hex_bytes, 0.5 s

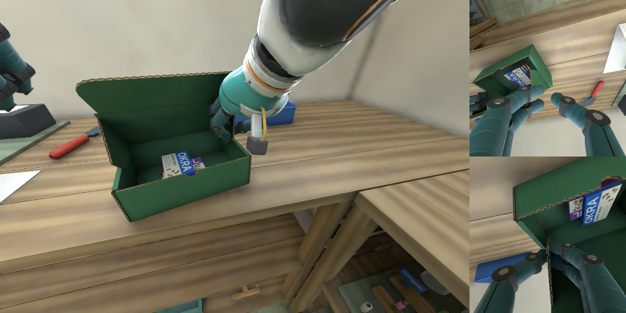R -5 132 289, -28 72 63, -96 -19 -20, 0, tips 0 -6 145, 12 8 146, -12 9 145. L -221 27 154, -2 89 45, -100 -6 7, 9, tips 0 13 146, 12 -13 147, -12 -12 147. Base. Head -21 34. Camera 250, 0 56 83, 100 0 0

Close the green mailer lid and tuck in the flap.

800800800800800800FF580080080080080080080080080068F65674F9BC9B4BA3EE8800800800800800800800800800800800800800800
